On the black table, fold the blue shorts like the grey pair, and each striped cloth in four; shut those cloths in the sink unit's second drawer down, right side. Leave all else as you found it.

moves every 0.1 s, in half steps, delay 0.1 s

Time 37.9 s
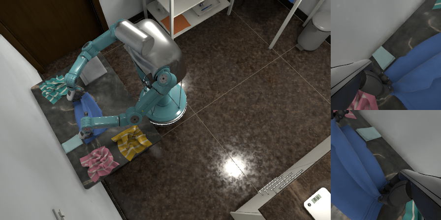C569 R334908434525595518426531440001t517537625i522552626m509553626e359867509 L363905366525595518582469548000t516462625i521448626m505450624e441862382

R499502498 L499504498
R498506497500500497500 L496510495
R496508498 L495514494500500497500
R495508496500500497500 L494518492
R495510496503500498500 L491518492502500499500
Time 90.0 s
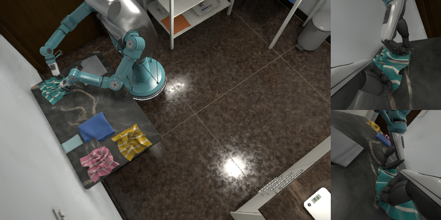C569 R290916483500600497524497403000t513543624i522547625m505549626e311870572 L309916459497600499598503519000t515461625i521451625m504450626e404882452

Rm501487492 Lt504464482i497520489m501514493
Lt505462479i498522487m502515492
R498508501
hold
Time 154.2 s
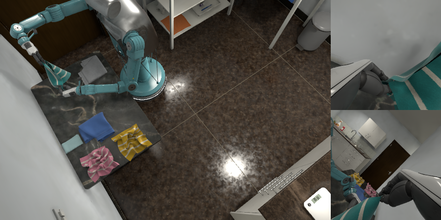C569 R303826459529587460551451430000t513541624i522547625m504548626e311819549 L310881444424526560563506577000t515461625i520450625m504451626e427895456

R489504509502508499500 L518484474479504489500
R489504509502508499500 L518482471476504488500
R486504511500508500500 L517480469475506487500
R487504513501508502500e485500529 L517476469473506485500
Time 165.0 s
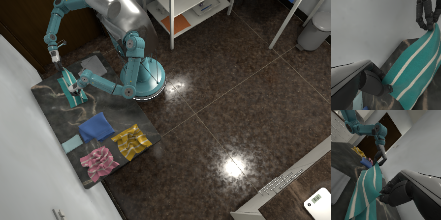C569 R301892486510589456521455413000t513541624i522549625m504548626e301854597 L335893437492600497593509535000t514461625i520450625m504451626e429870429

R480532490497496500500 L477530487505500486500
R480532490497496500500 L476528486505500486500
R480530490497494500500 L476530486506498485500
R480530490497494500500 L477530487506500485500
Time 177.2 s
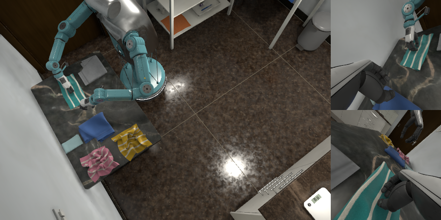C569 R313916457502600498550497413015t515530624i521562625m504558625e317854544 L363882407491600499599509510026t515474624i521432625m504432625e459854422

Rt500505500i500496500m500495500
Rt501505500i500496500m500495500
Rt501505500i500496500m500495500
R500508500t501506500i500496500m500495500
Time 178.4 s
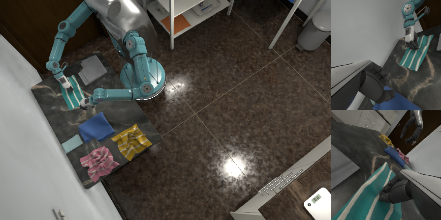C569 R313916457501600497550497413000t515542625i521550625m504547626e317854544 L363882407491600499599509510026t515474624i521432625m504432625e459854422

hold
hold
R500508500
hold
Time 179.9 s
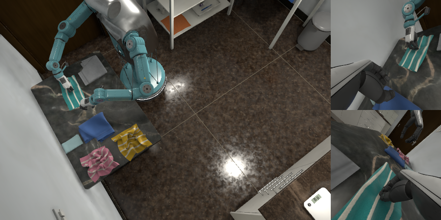C569 R313916457502600497550497413000t514544625i522550626m503546625e317854545 L363882407491600499599509510026t515474624i521432625m504432625e459854422

R498508501
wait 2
R500496500
R500490500
R500482500
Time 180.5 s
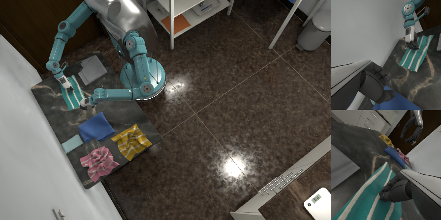C569 R313916457502600498550497413000t514545625i522550626m503546625e317854545 L363882407491600499599509510026t515474624i521432625m504432625e459854422

R500474503
R500468500
R500466500t501500500i499500500m501504500
R500468500t501499500
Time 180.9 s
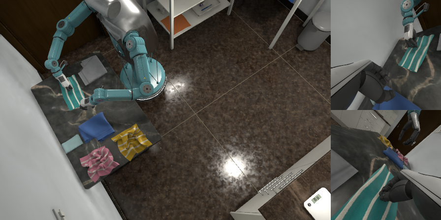C569 R313911457502600498550497413000t514545625i522550626m503546625e315852546 L363882407491600499599509510026t515474624i521432625m504432625e459854422

R500472500
R500476500501502502500t501500499m500501500
R500480500t501501499i500497499
R500488500500500500500
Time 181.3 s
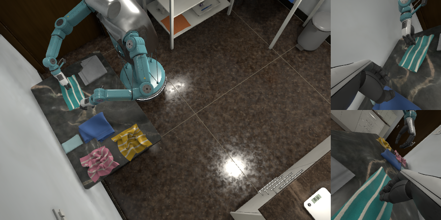C569 R313904458501600498549498413000t514543625i521552626m504550625e313849547 L363882407491600499599509510026t515474624i521432625m504432625e459854422

Rt501503499i500497499
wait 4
Ri500498499
hold
hold
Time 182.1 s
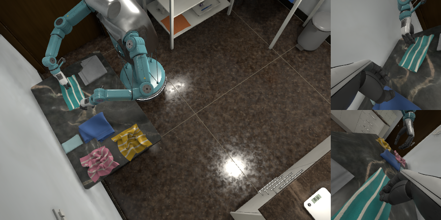C569 R313903458501600498549498413000t514542625i522551626m504550625e313848547 L363882407491600499599509510026t515474624i521432625m504432625e459854422

hold
Rm500499499
hold
hold
Rt500503498
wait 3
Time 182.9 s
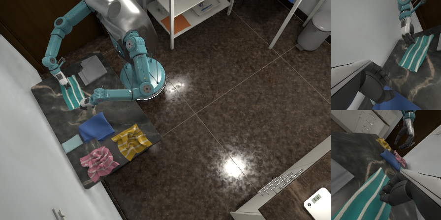C569 R313903458501600498549498413000t514542624i522551626m504549624e313848547 L363882407491600499599509510026t515474624i521432625m504432625e459854422

R500502497t501502500i500499500m500501501
R502504496t500490501i501511502m500512502
R502506493502502499500t500471502i501529502m499530503
R502504493t500464500i501536500m500532500
R502504493500502500500t500470499i499525498
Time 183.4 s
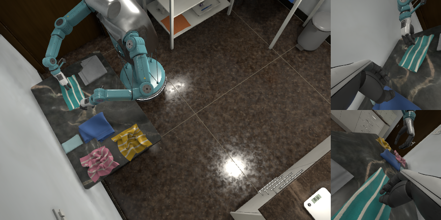C569 R313904457501600498549498413013t514534625i523561628m504561627e314848546 L363882407491600499599509510026t515474624i521432625m504432625e459854422

R501506494i498515497m501516498
R502508493500502500500
R504508495500502500500t501498500i499503500
R504508495500502500500
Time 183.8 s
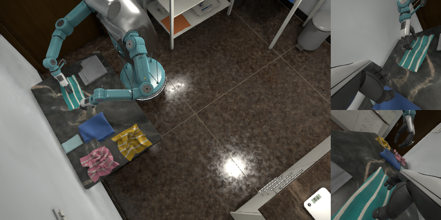C569 R314905455501600498548498412069t514505624i521589625m504588625e315849544 L363882407491600499599509510026t515474624i521432625m504432625e459854422

R502510496501502502500
R502512496501502502500
R500512497500502500500
R500512497500502500500
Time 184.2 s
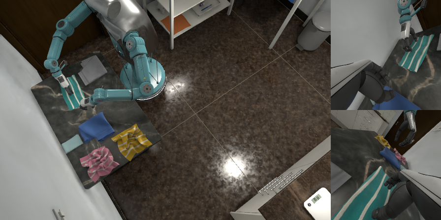C569 R314907454501600499546499411070t515504624i521589626m504589625e316850543 L363882407491600499599509510026t515474624i521432625m504432625e459854422

R502510496500502500500
R502510496
R500512497500502500500
R500512497
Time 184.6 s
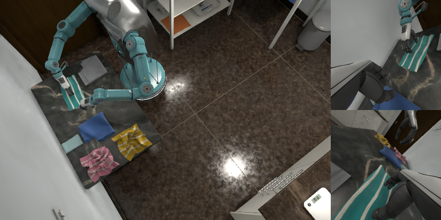C569 R315909454501600499545499411070t515504624i521589626m504589625e317851542 L363882407491600499599509510026t515474624i521432625m504432625e459854422

R499512498
R500510500
R502510499500502500500
R502510499
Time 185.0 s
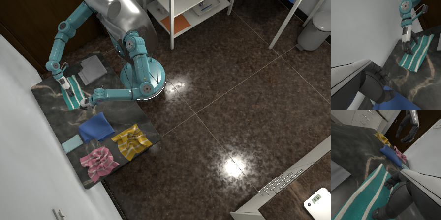C569 R315912453501600499545499410070t515504624i521589626m504589625e319852542 L363882407491600499599509510026t515474624i521432625m504432625e459854422

R500508500
R500508500
R500506500
R500504500
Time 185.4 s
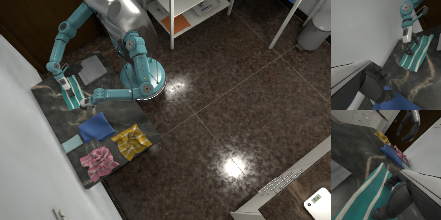C569 R315914453501600499544499410070t515504624i521589626m504589625e319853541 L363882407491600499599509510026t515474624i521432625m504432625e459854422

hold
hold
hold
R500502500
R500506500
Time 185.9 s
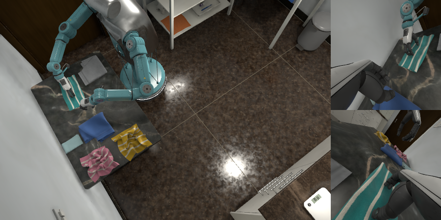C569 R315914453501600499544499410070t515504624i521589626m504589625e319853541 L363882407491600499599509510026t515474624i521432625m504432625e459854422

R500508500
R500508500
R500508500
R500508500
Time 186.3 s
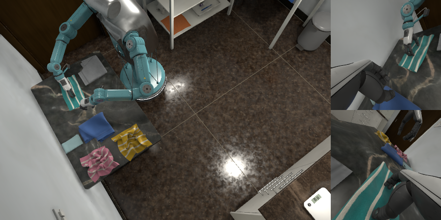C569 R315916453501600499544499410070t515504624i521589626m504589625e320854541 L363882407491600499599509510026t515474624i521432625m504432625e459854422

R500508500
R500510500
hold
hold
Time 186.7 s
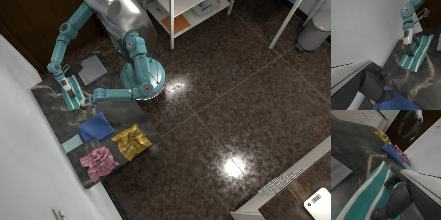C569 R315916453501600499544499410071t515503624i521589626m504589625e321854540 L363882407491600499599509510026t515474624i521432625m504432625e459854422

Rt500502500i500500499
R498510501500500500500
Rm499501500
hold
Rt499503501m499501501
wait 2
Rt500505500i500493500m500495500
R498508501t500504500
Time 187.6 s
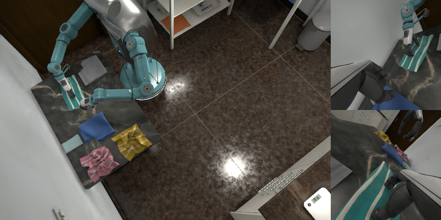C569 R315916453500600499544499410071t515503625i521589625m504589625e321854540 L363882407491600499599509510026t515474624i521432625m504432625e459854422

Ri500493501
Rt500504500i500494501m500495500
Ri500495500m500495500
R501510502t499504500i500495500m500495500
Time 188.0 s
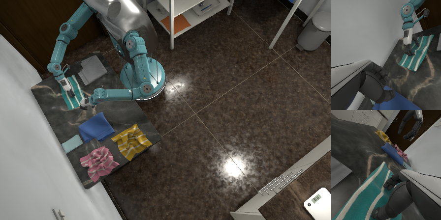C569 R315916453500600499544499410063t516505625i521581626m504584625e321854540 L363882407491600499599509510026t515474624i521432625m504432625e459854422

Rt499505500i500495500m500495500
Rt500505500i500495500m500495500
Rt500505500i500495500m500495500
Rt500506500i500494500m500495500
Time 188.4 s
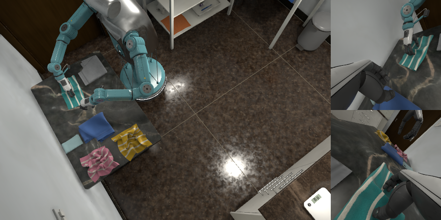C569 R315916453500600499544499410056t515507624i521576626m504578625e321854540 L363882407491600499599509510026t515474624i521432625m504432625e459854422

R500508503i500495500m500495500
Rt500506500i500494500m500495500
Rt500506500i500494500m500495500
Rt500506500i500494500m500495500
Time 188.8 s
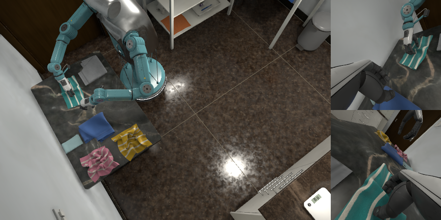C569 R315916453501600499544499410046t515510624i521570626m504572625e320854541 L363882407491600499599509510026t515474624i521432625m504432625e459854422

Rt500506500i500494500m500496500
Rt501506500i500494500m500495500
R498510501t501506500i500494500m500495500
Rt501506500i500494500
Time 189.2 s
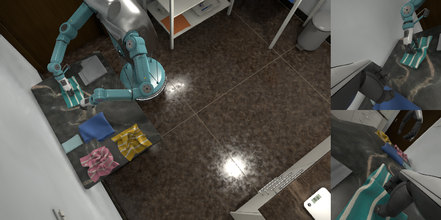C569 R315916453501600499544499410036t515515624i521563626m504567625e320854541 L363882407491600499599509510026t515474624i521432625m504432625e459854422

Rt500506500i500494500m500495500
R501508502t500506500i500494499m500495500
Rt500506500i500493499
Rt500507500i500494500m500495500
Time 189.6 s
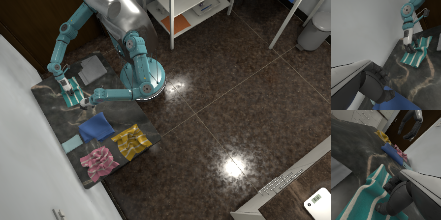C569 R315916453501600499544499410025t515519624i521556625m504561625e321854540 L363882407491600499599509510026t515474624i521432625m504432625e459854422

Rt500507500m500495500
R500510500t500507500i500495500
Rt500507500i500494499m500495500
Rt500507500m500495500
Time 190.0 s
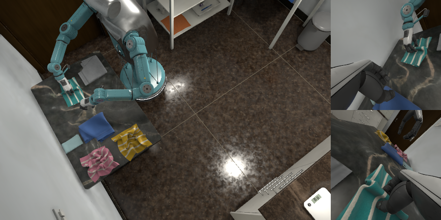C569 R315916453500600499544499410014t515524625i521551626m504556625e321854540 L363882407491600499599509510026t515474624i521432625m504432625e459854422

Rt500508500m500495500
R501508502t500503500m500495500
Rm500494500
Rt501509498i500498499m500498499
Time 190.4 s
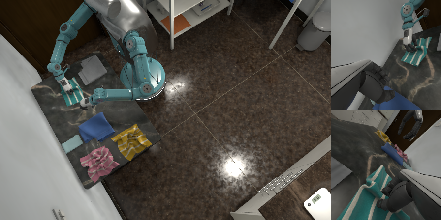C569 R315916453500600499544499410008t514526625i521546624m504551626e321854540 L363882407491600499599509510026t515474624i521432625m504432625e459854422

Rt501514497i500496498m500498498
Rt502517496i499495498m501498498
R498510501
hold
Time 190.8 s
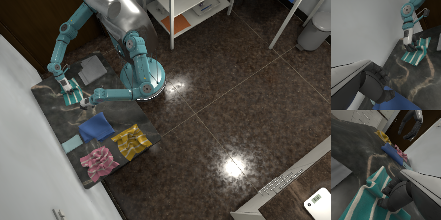C569 R315916453500600499544499410003t514530625i521545624m504549625e321854540 L363882407491600499599509510026t515474624i521432625m504432625e459854422

hold
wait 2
R500508503
hold
hold
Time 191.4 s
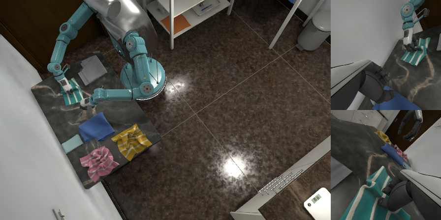C569 R315916453501600499544499410002t515530625i520546624m505549625e321854540 L363882407491600499599509510026t515474624i521432625m504432625e459854422

R498510501
hold
hold
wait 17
R500494500
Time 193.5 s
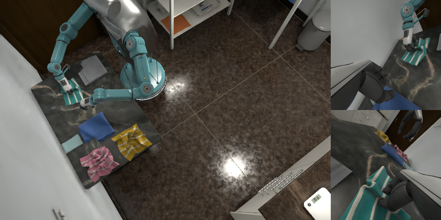C569 R315916453501600499544499410002t515530625i520546624m505549625e321854540 L363882407491600499599509510026t515474624i521432625m504432625e459854422

R500484503
R500476503499500498500
R500470503496500498500
R500462500
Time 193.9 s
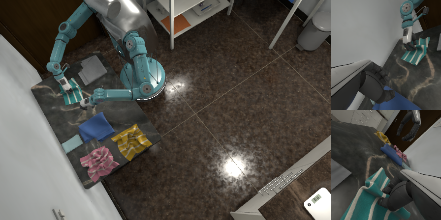C569 R315913453501600499544499410001t515532624i520546624m505549625e319853542 L363882407491600499599509510026t515474624i521432625m504432625e459854422

R500458500497500500500
R502454499496500498500
R500452500
R500452497495502496500
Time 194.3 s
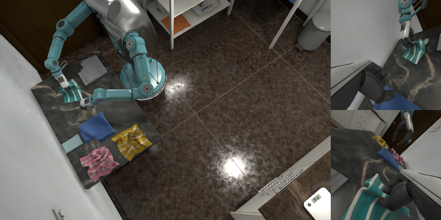C569 R315904453502600496544496410001t515532624i520546624m505549625e315850545 L363882407491600499599509510026t515474624i521432625m504432625e459854422

R502454493492500496500
R504458489491500495500
R505460484491500495500e498482497
R506466482494500495500
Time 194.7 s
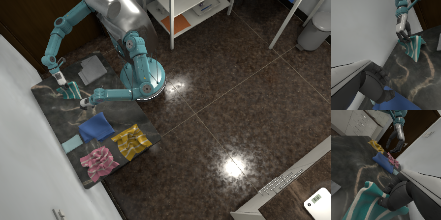C569 R315894451504599491543490410001t515532624i520546624m505549625e313847546 L363882407491600499599509510026t515474624i521432625m504432625e459854422

R506470482495500496500
R506474482493500498500
R506480485
R503488490497500500500
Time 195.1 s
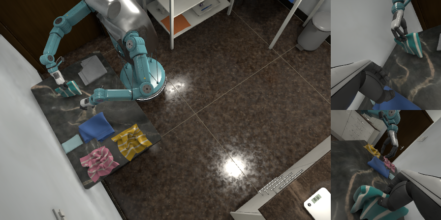C569 R317887447507599486543484411001t515532624i520546624m505549625e314844544 L363882407491600499599509510026t515474624i521432625m504432625e459854422

hold
R500500500
hold
hold
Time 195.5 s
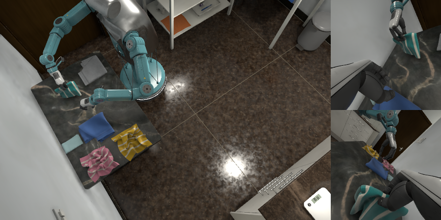C569 R317886446507599485543483411001t515532624i520546624m505549625e314843544 L363882407491600499599509510026t515474624i521432625m504432625e459854422

hold
hold
hold
hold
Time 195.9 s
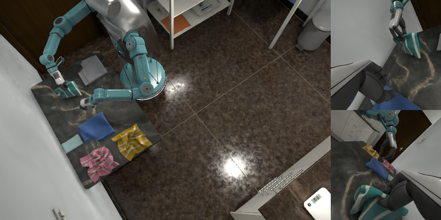C569 R317886446507599485543483411001t515532624i520546624m505549625e314843544 L363882407491600499599509510026t515474624i521432625m504432625e459854422

hold
hold
hold
hold
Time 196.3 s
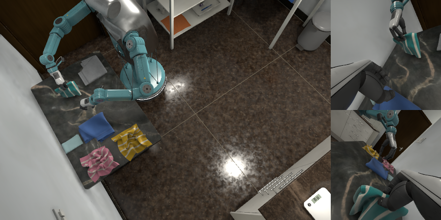C569 R317886446507599485543483411001t515532624i520546624m505549625e314843544 L363882407491600499599509510026t515474624i521432625m504432625e459854422

hold
hold
hold
hold
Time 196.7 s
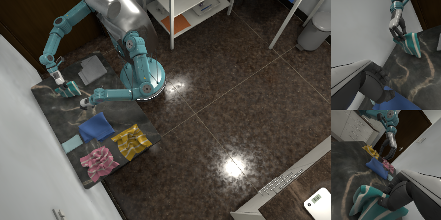C569 R317886446507599485543483411001t515532624i520546624m505549625e314843544 L363882407491600499599509510026t515474624i521432625m504432625e459854422

hold
hold
hold
hold
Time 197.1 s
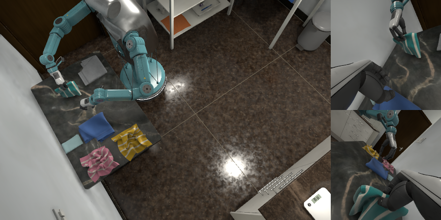C569 R317886446507599485543483411001t515532624i520546624m505549625e314843544 L363882407491600499599509510026t515474624i521432625m504432625e459854422

hold
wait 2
R500496500495500496500
R498492501491500495500
R498494501488500494500
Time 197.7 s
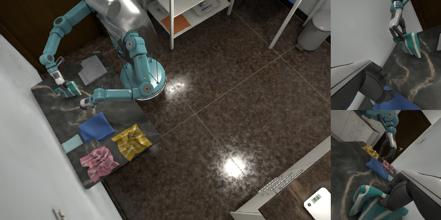C569 R317885446508598483542481411001t515532624i520546624m505549625e314844544 L363882407491600499599509510026t515474624i521432625m504432625e459854422

R498496501488500494500
R498498501487500493500
R498498501487500493500
R496498501485500494500
